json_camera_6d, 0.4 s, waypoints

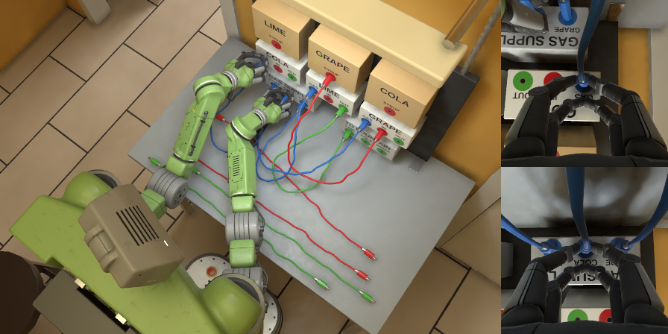R 115 -232 1676, 58 -50 65, -79 -54 29, 10, tips 19 -11 144, 18 15 145, -18 4 143, -18 -4 143. L 28 -330 1590, 58 -48 66, -79 -55 29, 10, tips 19 10 144, 18 -16 146, -18 -4 142, -18 4 142. Base. Camera 1571, -9 -36 -93
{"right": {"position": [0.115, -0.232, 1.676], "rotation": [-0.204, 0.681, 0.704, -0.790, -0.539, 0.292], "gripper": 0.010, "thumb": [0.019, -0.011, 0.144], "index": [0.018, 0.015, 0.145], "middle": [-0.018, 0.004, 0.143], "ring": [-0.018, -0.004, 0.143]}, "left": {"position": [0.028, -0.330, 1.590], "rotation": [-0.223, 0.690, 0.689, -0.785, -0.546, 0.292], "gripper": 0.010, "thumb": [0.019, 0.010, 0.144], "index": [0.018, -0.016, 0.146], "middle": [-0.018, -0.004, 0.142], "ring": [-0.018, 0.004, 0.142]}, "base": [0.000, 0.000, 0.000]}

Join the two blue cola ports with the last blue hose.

{"right": {"position": [0.118, -0.236, 1.675], "rotation": [-0.106, 0.582, 0.806, -0.790, -0.541, 0.287], "gripper": 0.000, "thumb": [0.018, 0.028, 0.114], "index": [0.018, -0.040, 0.095], "middle": [-0.018, -0.042, 0.097], "ring": [-0.018, 0.041, 0.097]}, "left": {"position": [0.028, -0.331, 1.587], "rotation": [-0.080, 0.553, 0.830, -0.784, -0.549, 0.291], "gripper": 0.000, "thumb": [0.019, -0.029, 0.114], "index": [0.018, 0.040, 0.095], "middle": [-0.018, 0.039, 0.099], "ring": [-0.018, -0.040, 0.098]}, "base": [0.000, 0.000, 0.000]}
